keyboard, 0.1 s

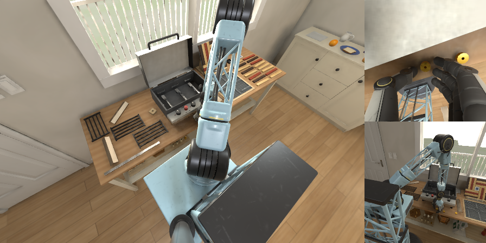R 159 932 605, -3 100 0, 98 3 19, 36, tips 0 -31 176, 30 28 178, 0 28 177, -30 28 178. Base. Camera 956, 0 85 53, 100 0 0

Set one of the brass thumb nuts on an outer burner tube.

> x6 thumb 0 3 0 index 0 -2 0 middle 0 -2 0 ring 0 -3 0
